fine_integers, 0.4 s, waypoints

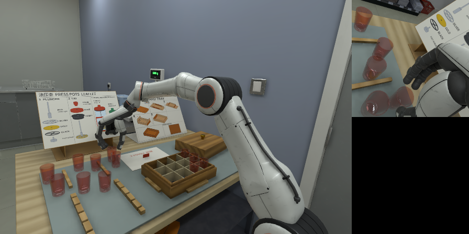R 780 80 939, 0 0 -100, 72 69 0, 49, tips 21 31 177, 34 101 178, 9 101 178, -14 57 94, -30 55 85. Base. Camera 4 405 1278, 71 -66 -23, -67 -74 6
77982,7952,93877,-12334,-28874,-16,4891,2104,3116,17689,3373,10128,17805,861,10146,17810,-1389,5737,9366,-3002,5516,8465,0,0,0

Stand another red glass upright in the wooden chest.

77898,7907,92493,-12335,-28885,-27,3355,2114,3871,17689,3374,9277,17809,859,9287,17812,-1395,5757,9406,-3031,5589,8395,-3,-21,0
